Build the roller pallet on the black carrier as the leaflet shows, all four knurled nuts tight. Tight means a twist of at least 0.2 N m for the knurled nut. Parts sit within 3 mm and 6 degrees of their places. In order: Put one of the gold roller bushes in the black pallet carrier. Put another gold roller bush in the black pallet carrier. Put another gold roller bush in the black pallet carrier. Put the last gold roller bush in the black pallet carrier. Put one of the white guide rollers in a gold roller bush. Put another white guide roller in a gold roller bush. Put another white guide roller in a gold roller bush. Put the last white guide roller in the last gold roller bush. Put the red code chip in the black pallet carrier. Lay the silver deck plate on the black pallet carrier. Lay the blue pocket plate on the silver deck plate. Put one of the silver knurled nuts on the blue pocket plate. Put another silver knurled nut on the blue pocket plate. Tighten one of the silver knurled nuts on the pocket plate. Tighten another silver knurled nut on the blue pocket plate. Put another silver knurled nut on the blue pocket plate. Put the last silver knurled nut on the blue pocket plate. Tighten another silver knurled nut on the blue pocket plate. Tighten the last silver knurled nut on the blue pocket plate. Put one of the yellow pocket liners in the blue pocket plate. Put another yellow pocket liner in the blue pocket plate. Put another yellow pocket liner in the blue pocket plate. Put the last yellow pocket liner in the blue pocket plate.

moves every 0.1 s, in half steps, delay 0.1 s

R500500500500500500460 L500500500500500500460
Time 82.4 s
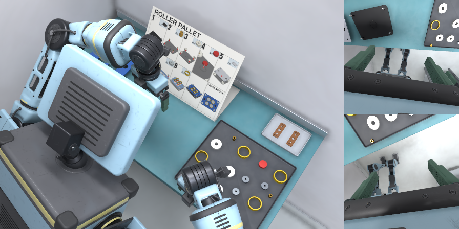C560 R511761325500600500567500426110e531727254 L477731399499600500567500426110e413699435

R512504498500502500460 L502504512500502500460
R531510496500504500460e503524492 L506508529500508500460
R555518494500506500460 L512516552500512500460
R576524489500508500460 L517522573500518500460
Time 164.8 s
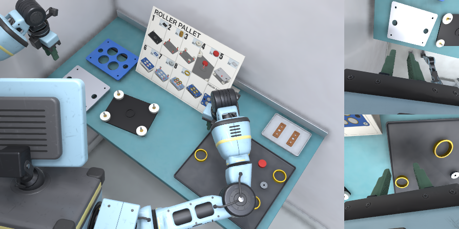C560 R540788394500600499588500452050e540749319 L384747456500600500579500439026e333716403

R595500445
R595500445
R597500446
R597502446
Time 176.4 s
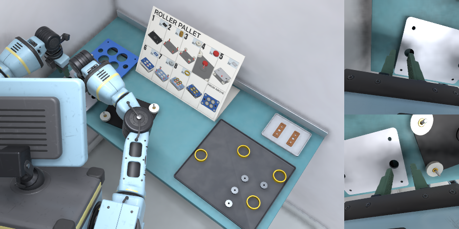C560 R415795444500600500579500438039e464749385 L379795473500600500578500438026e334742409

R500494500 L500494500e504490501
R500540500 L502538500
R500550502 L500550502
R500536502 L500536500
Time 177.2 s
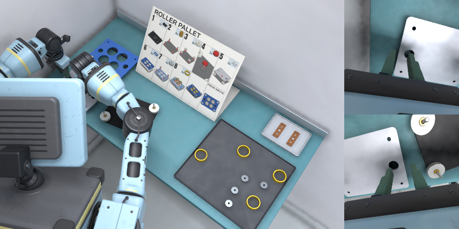C560 R415799444500600500579500438039e465750385 L379798473500600500579500438026e334743409

hold
R500500500500500500488
hold
hold
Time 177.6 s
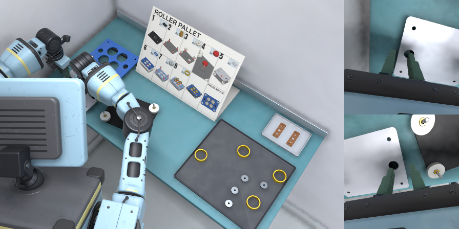C560 R415799444500600500579500438027e465750385 L379799473500600500578500438026e334743409

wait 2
R503508505 L500508500498500500500
R507516509498502500500 L500516500
R505520507 L500518500
R502518502 L500514500
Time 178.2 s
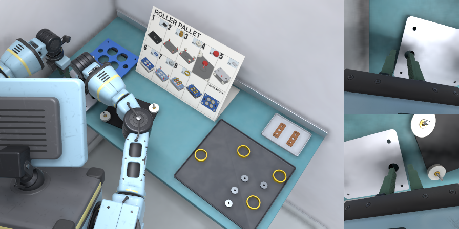C560 R416800444500600499578500438027e464751385 L379800473500600499579499438026e334744409

R500516500 L500512500
R500514500 L502512500
R500514500 L502512500
R500514500 L500512500
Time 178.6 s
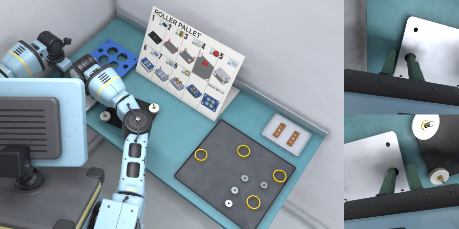C560 R416804445500600499578499437027e464753385 L379803473500600499579500438026e335745410

hold
hold
hold
R500500500500500500473 L500500500500500500473
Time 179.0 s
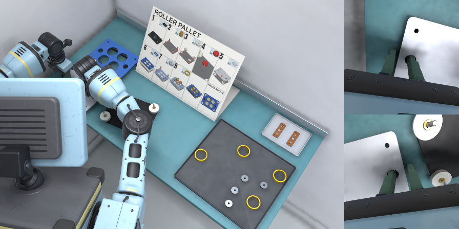C560 R416806445500600499578499437027e464754385 L379805473500600499578500438026e334746410

hold
hold
hold
hold
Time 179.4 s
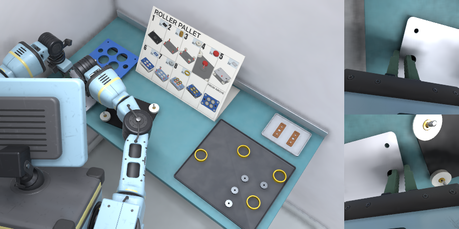C560 R417806445500600499578499437013e464754385 L379805473500600499578500438013e334746410

hold
R500490500 L500490500
R500470500 L500470500
R509450495500498500500 L507450493500498500500
R524442487500496500500 L521442481500496500500
R546454478500492500500e557478494 L537454467500492500500e500468498
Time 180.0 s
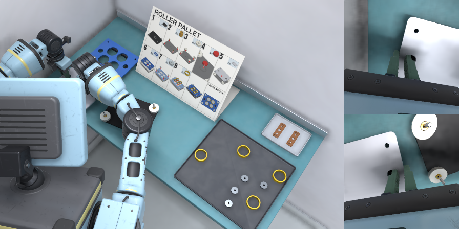C560 R417800445500600499578499438013e464751385 L379799472500600499579499438013e334744410

R563476473500488500500e576488489 L553476457500490500500
R569494468500488500500 L560492452500488500500
R572500466500488500500 L562498451500488500500
R572498466500488500500 L562498451500490498500
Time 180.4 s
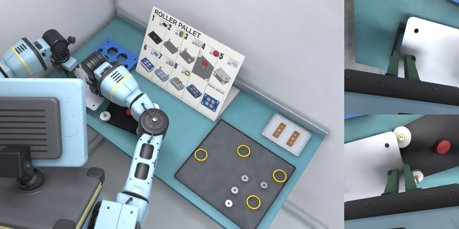C560 R429794439500600500583500444013e479749383 L389793464500600499583500445013e335739409

R572500466498488500500 L564498449498490498500
R569500468498488500500 L562498451498488498500e526492500
R569500468498488500500 L562498451500488498500e525488498
R561500471498490500500 L555498456500490498500
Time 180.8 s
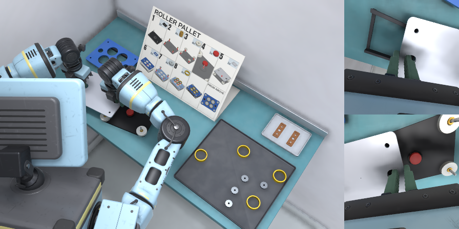C560 R446794431501600500588500453013e499751375 L404793452500600499588500453013e340738409

R548500477498492500500 L546498464500494498500
R528500486498494500500 L528498478500496498500
R511500494 L512498490
hold
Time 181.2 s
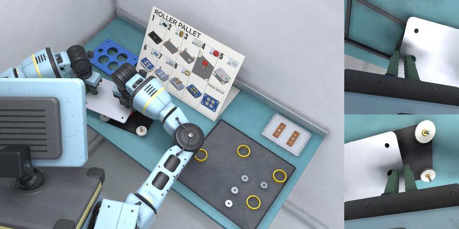C560 R455794427501600500590499457013e505752371 L411793445500600499591500458013e343738409

hold
hold
R513502496 L515498494
R526502488 L530500486
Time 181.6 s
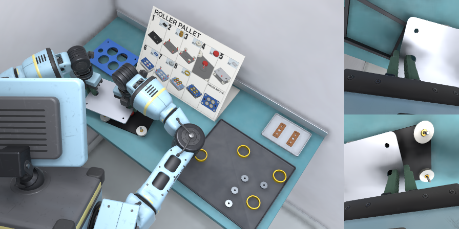C560 R455794427501600500590499457013e505752371 L412794445500600499591499458013e343738409

R539504482 L543502480
R543506480e537500471 L548504479
R546506478e539498467 L550504479
R543504480 L548504479
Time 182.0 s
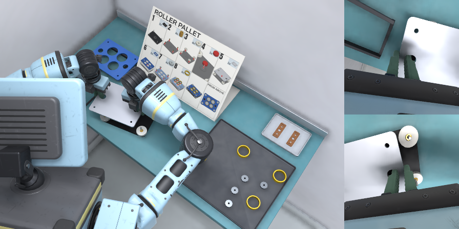C560 R464796423501600500591499457013e512753366 L420795441500600499591500458013e350738408

R537504483 L541502482
R528502488 L532502487
R513502492 L518500490
hold
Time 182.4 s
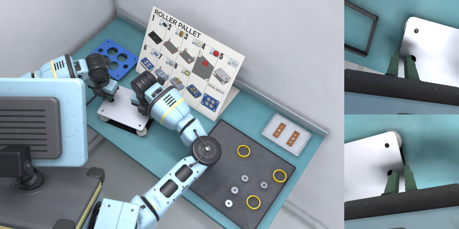C560 R472796419501600499591499458013e518753360 L428796438500600499591499458013e357739406

hold
R498498502
L504498501
R500506502 L504504501
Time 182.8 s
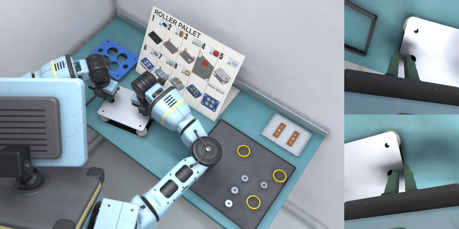C560 R472796419501600499591499458013e518753360 L428796437500600499591499458013e357740406

R498512500 L502512498
R498516500500500502500 L502516498
R498516502 L502516498e500500500
R498516502 L502516500
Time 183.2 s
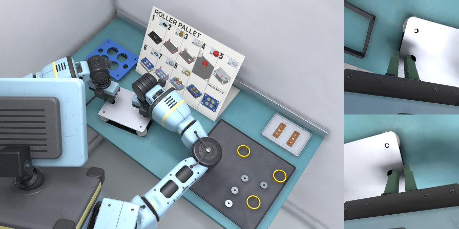C560 R472799419501600499590499457013e518754360 L428798437500600499591499458013e358741406

R496516501 L502516500
R496518499 L500518498
R498516502 L502516498
R498512502
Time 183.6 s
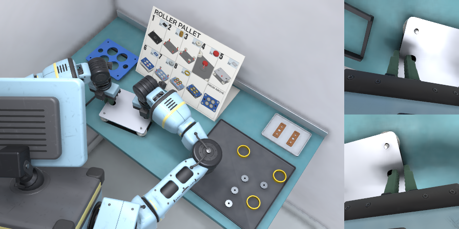C560 R472803419500600500590500457013e519756359 L428801438500600500591500458013e358742406

hold
hold
L500500498
R496500499500500500514 L500502498500500502514
